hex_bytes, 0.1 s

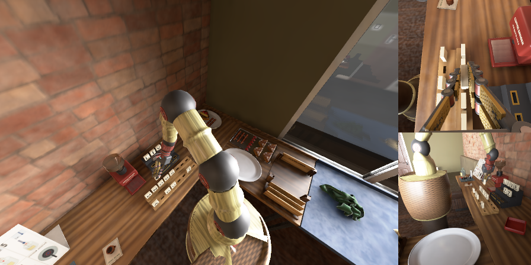R -281 860 362, -38 80 -46, -77 0 64, 13. Base. Camera 1043, 0 76 65, 100 0 0

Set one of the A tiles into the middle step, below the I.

78D8ED7618097FA7F4FFD800800800
